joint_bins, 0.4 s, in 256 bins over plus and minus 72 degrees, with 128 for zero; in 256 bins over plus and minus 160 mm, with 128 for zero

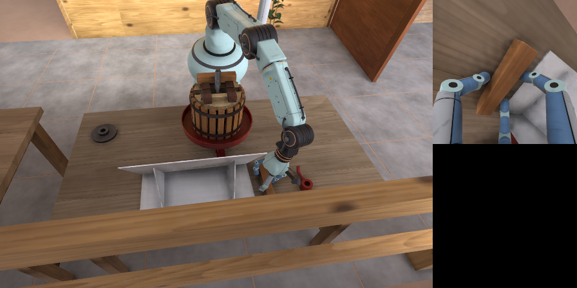R joints -13 67 45 -19 63 110, 632 95 24, 0 -25 -97, 4 -97 25, 61, tips 0 -38 146, 33 19 147, -33 19 146. Torso joints 226. Base. Camera 1093 -152 809, -64 8 -76, 11 99 2

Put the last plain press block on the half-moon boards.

128 128 128 128 128 128 66 128 137 128 119 123 128 136 123 128 128 128 128 128
